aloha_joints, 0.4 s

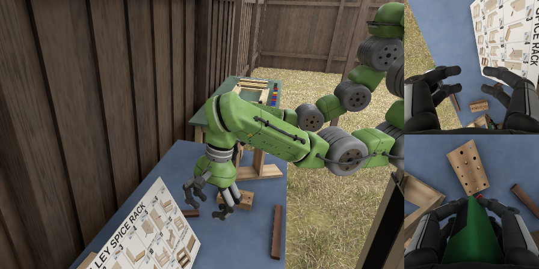R joints -13 19 24 59 138 125 83, 575 -70 171, 2 4 -100, 40 92 4, 18, tips 19 -16 145, 18 18 145, -18 18 146, -18 -18 145. L joints 28 1 76 41 122 145 -99, 512 430 337, 9 5 -99, 97 -22 8, 35, tips 18 26 130, 18 -25 130, -18 -25 131, -18 26 131. Torso joints 844. Base. Camera 382 933 790, 26 -86 -43, -95 -30 3
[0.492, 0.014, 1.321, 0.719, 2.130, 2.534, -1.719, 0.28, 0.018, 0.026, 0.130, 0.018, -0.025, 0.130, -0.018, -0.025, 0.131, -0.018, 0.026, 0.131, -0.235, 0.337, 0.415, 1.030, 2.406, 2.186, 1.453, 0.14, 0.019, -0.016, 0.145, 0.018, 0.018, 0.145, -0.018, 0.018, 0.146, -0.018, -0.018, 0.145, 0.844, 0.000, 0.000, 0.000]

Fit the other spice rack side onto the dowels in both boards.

[0.492, 0.014, 1.323, 0.717, 2.129, 2.535, -1.720, 0.28, 0.018, 0.026, 0.130, 0.018, -0.026, 0.131, -0.018, -0.026, 0.131, -0.018, 0.026, 0.131, -0.234, 0.334, 0.413, 1.028, 2.405, 2.184, 1.454, 0.02, 0.018, 0.012, 0.129, 0.019, -0.024, 0.117, -0.017, -0.023, 0.121, -0.017, 0.023, 0.119, 0.844, 0.000, 0.000, 0.000]
